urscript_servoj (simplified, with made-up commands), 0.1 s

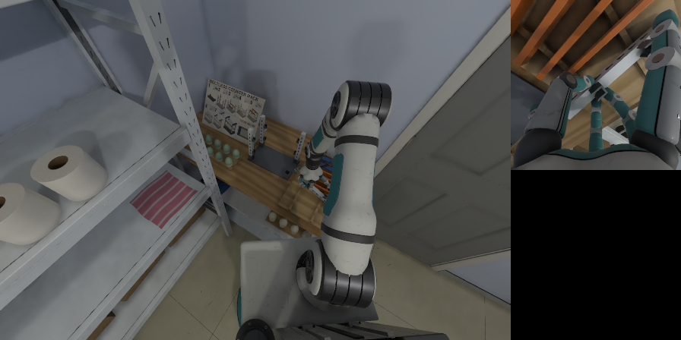R joints 12 49 108 -15 27 -137, 512 -127 75, -9 -10 -99, -74 67 0, 18, tips 0 -18 147, 104 -33 137, 10 14 147, -9 14 147, -105 -34 136. Torso joints 857. Base. Camera 15 182 952, 57 -3 -82, -6 -100 0
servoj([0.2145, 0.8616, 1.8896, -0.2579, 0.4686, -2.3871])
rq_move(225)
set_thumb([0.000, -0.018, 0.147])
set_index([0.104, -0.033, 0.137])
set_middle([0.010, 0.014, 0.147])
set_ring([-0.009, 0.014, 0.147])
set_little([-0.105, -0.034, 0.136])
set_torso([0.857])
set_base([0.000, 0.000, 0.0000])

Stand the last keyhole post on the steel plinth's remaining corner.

servoj([0.2190, 0.7757, 1.9251, -0.3300, 0.5662, -2.3364])
rq_move(250)
set_thumb([0.000, -0.010, 0.143])
set_index([0.098, -0.031, 0.141])
set_middle([0.008, 0.008, 0.145])
set_ring([-0.008, 0.009, 0.145])
set_little([-0.099, -0.032, 0.140])
